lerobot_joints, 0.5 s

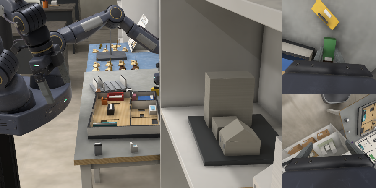R joints -5 -2 -30 104 -4 65 -25, 369 -370 339, 19 20 -96, 0 98 21, 110. L joints 42 60 17 62 -40 54 -73, 523 501 22, 0 0 -100, 87 49 0, 35. Torso joints 590. Base. Camera 888 -1392 709, -24 91 -33, 97 25 -2
{"right_j1.pos": -4.8, "right_j2.pos": -2.2, "right_j3.pos": -29.7, "right_j4.pos": 103.9, "right_j5.pos": -4.0, "right_j6.pos": 64.8, "right_j7.pos": -24.7, "right_grip.pos": 100, "left_j1.pos": 42.3, "left_j2.pos": 60.3, "left_j3.pos": 16.8, "left_j4.pos": 61.6, "left_j5.pos": -39.5, "left_j6.pos": 53.7, "left_j7.pos": -73.2, "left_grip.pos": 32, "t1.pos": 590.0, "forward.pos": 0.0, "left.pos": 0.0, "turn_left.pos": 0.0}

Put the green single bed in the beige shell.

{"right_j1.pos": -4.8, "right_j2.pos": -2.2, "right_j3.pos": -29.7, "right_j4.pos": 103.9, "right_j5.pos": -4.0, "right_j6.pos": 64.7, "right_j7.pos": -24.7, "right_grip.pos": 100, "left_j1.pos": 42.0, "left_j2.pos": 57.3, "left_j3.pos": 17.2, "left_j4.pos": 62.9, "left_j5.pos": -38.7, "left_j6.pos": 55.6, "left_j7.pos": -73.3, "left_grip.pos": 23, "t1.pos": 590.0, "forward.pos": -0.2, "left.pos": -0.1, "turn_left.pos": 0.0}
